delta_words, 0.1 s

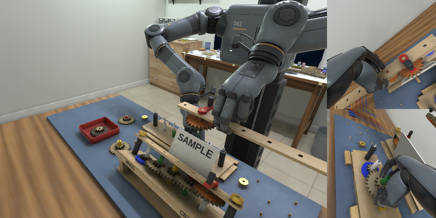R 118 400 535, 3 100 -1, 2 -1 -100, 16, tips 17 24 108, 26 66 110, 6 45 63, -14 43 56. L 149 213 362, -1 100 0, 73 0 68, 24, tips 17 -27 123, 25 -68 125, 6 -68 125, -14 -43 56. Camera 1260, 1 45 89, 100 -3 0

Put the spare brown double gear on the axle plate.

R down 11 tipaway 0 close 15t501503498i499493497m500500500r500500500 L right 0 close 15t503477493i500512497m500511496r500500500
